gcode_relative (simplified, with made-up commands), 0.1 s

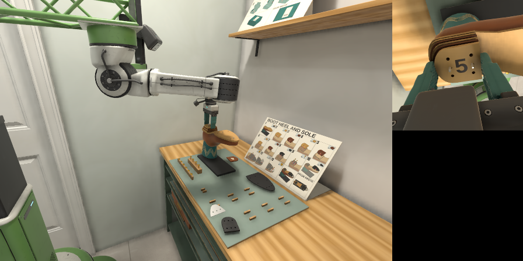R 812 185 1033, 0 0 -100, 0 -100 0, 65. Base. Camera 286 -680 1365, 42 84 -35, 90 -44 2

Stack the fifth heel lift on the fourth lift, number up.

G91 G1 X0.0 Y0.0 Z0.0 A0.0 B0.0 C0.0 S79.7
